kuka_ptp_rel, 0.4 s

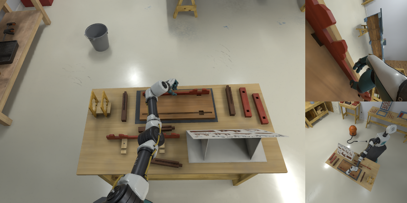R joints 36 50 32 2 -50 6, 347 -821 54, -43 -36 -83, 72 -69 -8, 31, tips 15 24 124, 24 72 126, 7 69 125, -10 41 66, -22 39 59. Torso joints 343. Base. Camera -116 -239 1156, 40 -33 -85, -71 -70 -6

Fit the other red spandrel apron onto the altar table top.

PTP_REL {A1 -1.87, A2 4.97, A3 14.63, A4 5.35, A5 -13.68, A6 -1.85}
GRIP(29.4)
SET_index({index_x -0.7, index_y -1.4, index_z -0.7})
